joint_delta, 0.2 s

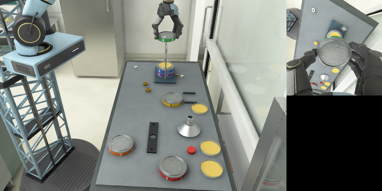R joints -45 34 2 93 -2 53 4, 542 512 281, 0 -1 -100, 72 70 -1, 99, tips 0 -62 176, 30 53 178, 0 60 178, -30 52 178. Torso joints 652. Base. Camera 1009 -757 787, -36 74 -57, 90 43 -1

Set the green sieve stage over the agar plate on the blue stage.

R500526500515498459503485t500513500i500494500m500490500r500493500 B500500500
